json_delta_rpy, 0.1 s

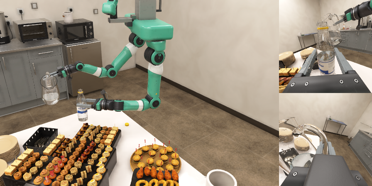R 666 -94 377, 96 16 -22, 21 -96 20, 15. L 450 129 282, 89 -46 -4, -46 -89 -1, 60. Base. Camera 447 1466 994, -24 -86 -45, -96 27 1

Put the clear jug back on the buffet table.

{"right": {"position": {"x": -10.9, "y": -4.3, "z": -15.3}, "rotation": {"roll": 2.7, "pitch": -0.3, "yaw": -1.9}, "grip": 0.00}, "left": {"grip": 0.71}}
